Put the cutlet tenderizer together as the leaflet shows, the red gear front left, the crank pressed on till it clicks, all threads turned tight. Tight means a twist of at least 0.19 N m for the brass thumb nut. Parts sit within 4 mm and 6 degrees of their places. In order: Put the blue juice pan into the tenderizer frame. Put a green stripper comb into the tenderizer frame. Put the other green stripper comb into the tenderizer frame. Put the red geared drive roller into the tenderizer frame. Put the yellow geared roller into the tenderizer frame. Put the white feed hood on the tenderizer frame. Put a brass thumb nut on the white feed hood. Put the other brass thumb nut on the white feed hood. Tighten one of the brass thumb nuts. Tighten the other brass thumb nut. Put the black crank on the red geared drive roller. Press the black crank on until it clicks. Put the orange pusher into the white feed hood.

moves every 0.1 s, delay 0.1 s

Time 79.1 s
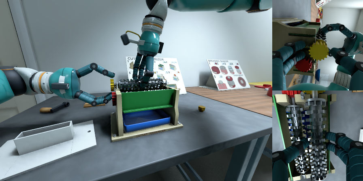C514 R507510327480597513474482595030t500476645i512523646m488523646e592448325 L482513320596510527509400503048t500533645i512469647m488468647e441515232 E454514

Lt500495500i500506500m500505500
Lt500495500i500506500m500505500
Lt500495500i500506500m500505500
Lt500501500i500506500m500505500
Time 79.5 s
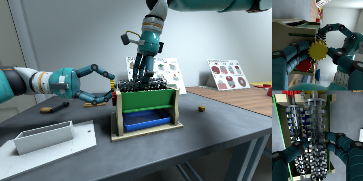C514 R507510327480597513474482595030t500475645i512523646m488523646e592448325 L482513320596510527509400503035t500527645i512477647m488474647e441515232 E454514

Li500501499m500505500
Lt500493498i500505498m500503499
Lt500479494i500512496m500510497
Lt500470488i500520493m500518493
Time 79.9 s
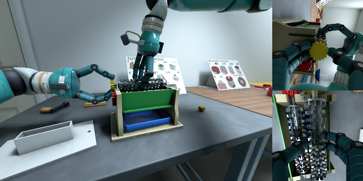C514 R507510327480597513474482595030t500476645i512523646m488523646e592448325 L482513320596510527509400503032t500528646i512480647m488478647e441515232 E454514

R500499500 Lt500470487i500523491m500521492
R500500500t500515495i500488496m500488496 Lt500470486m500522491
Rt500501500i500499500m500499500 L500501499500500498500t500471487i500524491
Rt500499500i500501500m500501500 L500501499501500497500m500523491
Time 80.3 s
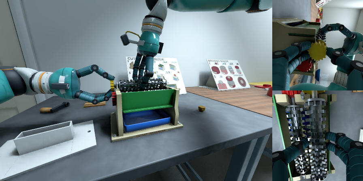C514 R506511327480597513474482595031t500475645i512523646m488523646e592448325 L482513320596510527509400503028t500524645i512480646m488478646e441515232 E454514

Rt500498500i500503500m500503500 L500500500501500496500
R501495499t500497500i500504500m500504500 L500501500
R502490498t500495500i500507500m500506500 L501505500501500498500
R504485498m500505500 L504509500
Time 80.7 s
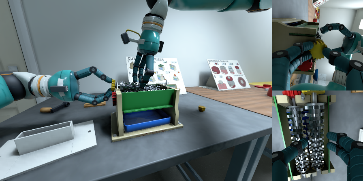C514 R507509327480597513474482595038t500472645i512526647m488526646e593448325 L481514320596505527505400502019t500518643i512484646m488481646e441516232 E454514

R505482498t500497500 L504510500
R504482498 L504512500
R504484498 L505512499
R503487498 L506509500
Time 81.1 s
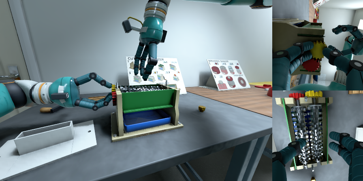C514 R508502326480597513474482595045t500468645i512531647m488530646e594446323 L480518320596504528504400502018t500518643i512484646m488482645e442517231 E454514

L506509500
L506507500
hold
L506501500
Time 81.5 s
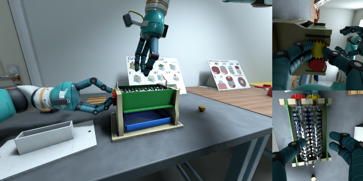C514 R509499326480597513474482595045t500468645i512531647m488531646e595446323 L480521320596504528504400501018t500518643i512484646m488482645e443517231 E454514

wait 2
R494497505498503505500 Lt500481492i500517492m500516494
R486493510495507511500 Lt500494498i500504497m500504498
R478490514493511516500 Lt500510502i500489500m500491501
R472488517492514520500 Lt500516503i500483501m500486502
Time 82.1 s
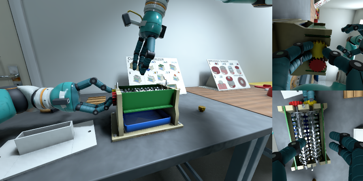C514 R505498328474596511480483597045t500468645i512531647m488531646e596446323 L480521320596504528503400501018t500518643i512484646m488481645e443517231 E454514

R469487519492515523500 Lt500519503i500482501m500484501
R468487519494515525500 Lt500519503i500490500m500491500
R469487519496515525500 Lt500517503i500497500m500497500
R471488518497515524500 L505499500500501501500t500515502
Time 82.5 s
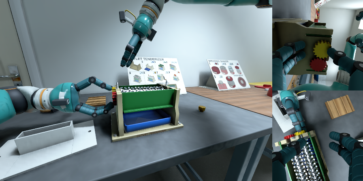C514 R491492335446584509505492600045t500468645i512531647m488531646e597447322 L480522320596504528504400502045t500529644i512467646m488467646e443517231 E454514

R476491514499512520500 L496499498t500512502
R482494509500508514500 L485497495500501503500t500510501i500499500m500499500
R490497504500504508500 L474491491500504507500t500501501
L470486488500507512500t500494500
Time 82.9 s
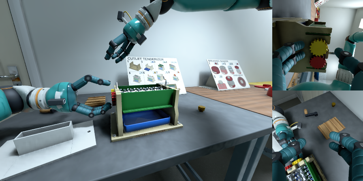C514 R480488342427566518523499597045t500468645i512531647m488531646e596448323 L477521319596505527505400501060t500544646i512467647m488467647e440517231 E454514

L475483488502511518500t500492499
R501500500 L482484488504514523500t500494499
L486487488506516525500
L486492488508516525500
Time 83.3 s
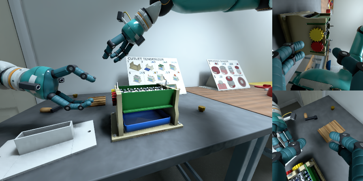C514 R479488342426564519525500597045t500468645i512531647m488531646e597448323 L467515313595529513529404496054t500537645i512466646m488466647e433503234 E454514

L486494487511516524500t500499500
L486496487513515523500
L486497487515515522500
L486497487517515521500e479490487
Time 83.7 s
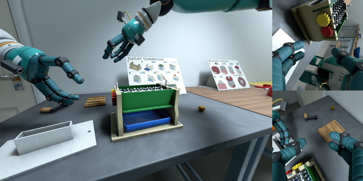C514 R479488342426564519524500597045t500468645i512531647m488531646e597448323 L460514308580560500557423472053t500536645i512466646m488466647e428492236 E454514

L486499486519515519500e474492481
L486501485520515516500
L486504485521515514500
L486506485523515512500
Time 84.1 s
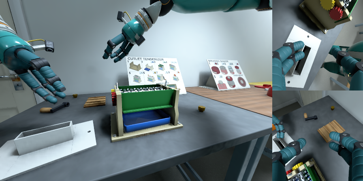C514 R479488342426564519524500597045t500468645i512531647m488531646e597448323 L454514302560580504566453441053t500536645i512466646m488466647e419490228 E454514

L485512485524515509500
L485518486523514507500
L488521489519512505500
L492519492514509502500
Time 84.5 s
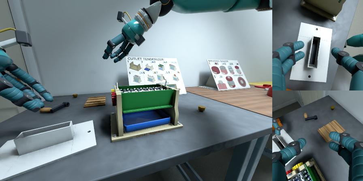C514 R479488342426564519524500597045t500468645i512531647m488531646e597448323 L447519296550584521554488417053t500536645i512466646m488466647e410498215 E454514

L496512496507504501500
L499504499502501500500
hold
hold
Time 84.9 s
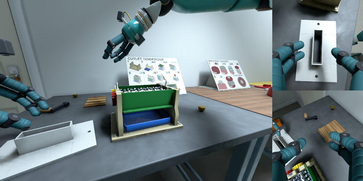C514 R479488342426564519524500597045t500468645i512531647m488531646e597448323 L445524294550582528548501412053t500536645i512466646m488466647e408504208 E454514

L502509501
L504519502
L506525503499500499500
L507524503
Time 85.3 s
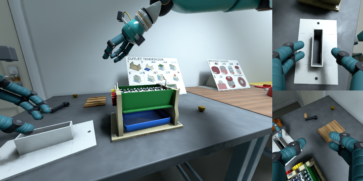C514 R479488342426564519524500597045t500468645i512531647m488531646e597448323 L446528294550582527547500412053t500536645i512466646m488466647e409505208 E454514

L507521503
L505515502
L502508501
hold
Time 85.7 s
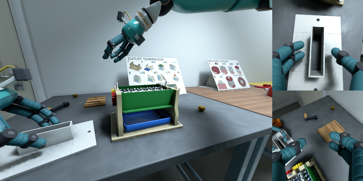C514 R479488342426564519524500597045t500468645i512531647m488531646e597448323 L449537295551582527547499412053t500536645i512466646m488466647e411509208 E454514

hold
L500500500t500496500i500504500m500504500
Lt500495500i500505500m500505500
Lt500495500i500505500m500505500
Lt500495500i500505500m500505500
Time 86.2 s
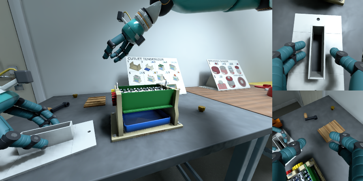C514 R479488342426564519524500597045t500468645i512531647m488531646e597448323 L449538295551582527547499412046t500532645i512469647m488469647e412510208 E454514

Lt500495500i500505500m500505500
Lt500495500i500505500m500505500
Lt500495500i500505500m500505500
Lt500495500i500505500m500505500
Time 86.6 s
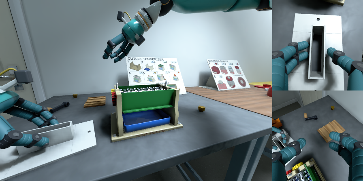C514 R479488342426564519524500597045t500468645i512531647m488531646e597448323 L449538295551582527547499412035t500526645i512475647m488475647e412510208 E454514

Lt500495500i500505500m500505500
Lt500495500i500505500m500505500
Lt500495500i500505500m500505500
Lt500493498i500505498m500506498
Lt500479490i500516493m500517493
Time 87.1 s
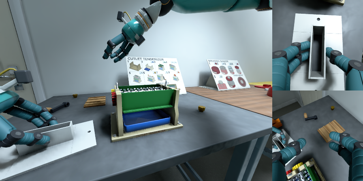C514 R479488342426564519524500597045t500468645i512531647m488531646e597448323 L449538295551582527547499412024t500521646i512480647m488480647e412510208 E454514

Lt500466481i500527488m500527488
Lt500464478i500529486m500529486
Lt500464478i500530486m500530485
Lt500465479m500530486
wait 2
L500489500
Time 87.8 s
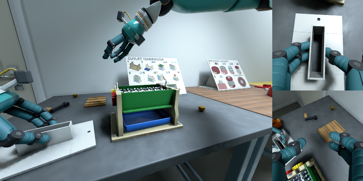C514 R479488342426564519524500597045t500468645i512531647m488531646e597448323 L449538295551582527548499412021t500519644i512481646m488481646e412510208 E454514

L500478500
L500471501
L500469500e497488506
L500462500
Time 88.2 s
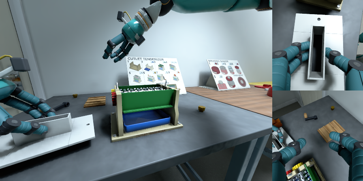C514 R479487342426564519524500597045t500468645i512531647m488531646e597448323 L449530295551582527547499412021t500519644i512481646m488481646e410506210 E454514

L500456500
L500450500
L500448500
L500448500
